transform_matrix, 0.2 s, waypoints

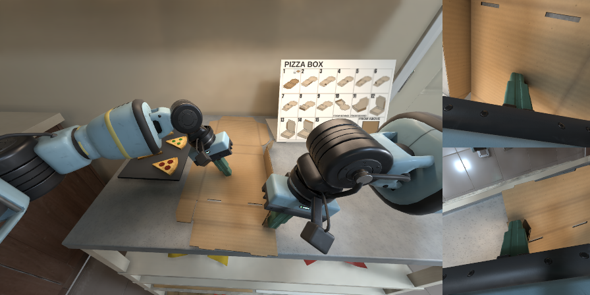R 384 -103 28, 1 22 -98, 6 97 22, 0. L 537 1 16, -2 -49 -87, 6 87 -49, 0. Base. Head 3 39. Camera 222 5 363, 78 4 -63, 5 -100 0
right matrix: -0.998 0.057 0.012 0.384 0.058 0.974 0.218 -0.103 0.001 0.218 -0.976 0.028; gripper: 0.000
left matrix: -0.998 0.058 -0.017 0.537 0.059 0.868 -0.493 0.001 -0.014 -0.493 -0.870 0.016; gripper: 0.000
base: 0.000 0.000 0.000
head: 0.048 0.681

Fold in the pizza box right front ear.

right matrix: -0.998 0.060 0.003 0.418 0.060 0.991 0.120 -0.086 0.004 0.120 -0.993 0.028
left matrix: -0.998 0.055 -0.028 0.536 0.062 0.872 -0.486 -0.001 -0.002 -0.487 -0.873 0.004
head: 0.047 0.679
